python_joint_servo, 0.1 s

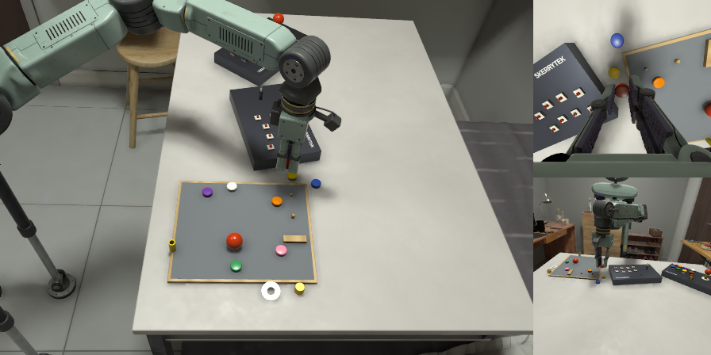R joints -33 109 95 76 71 90 -22, 821 -58 73, 0 0 -100, -33 -94 0, 20. Torso joints 575. Camera 649 -707 789, 13 64 -76, 99 -11 7
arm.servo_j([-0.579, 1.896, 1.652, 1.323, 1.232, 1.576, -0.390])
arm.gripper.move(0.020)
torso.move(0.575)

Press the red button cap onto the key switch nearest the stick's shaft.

arm.servo_j([-0.602, 1.889, 1.634, 1.330, 1.244, 1.589, -0.213])
arm.gripper.move(0.011)
